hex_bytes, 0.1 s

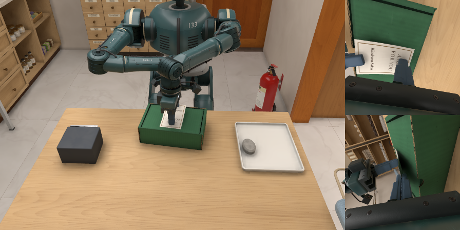R -1 643 873, 4 30 -95, 6 95 30, 0. L -16 649 785, 0 100 0, -20 0 -98, 0. Base. Camera 742, -1 62 78, 100 2 0

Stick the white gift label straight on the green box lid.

800800800800800800FEE80C802836800800800FFF800800800
